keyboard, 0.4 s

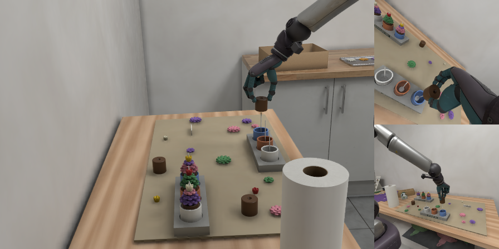R 216 400 1256, 0 100 0, -100 0 -1, 33, tips 15 22 124, 24 70 125, 6 70 125, -10 43 56, -22 42 51. Base. Camera 575, -2 36 93, 100 5 0

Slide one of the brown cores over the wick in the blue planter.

> f23 x15
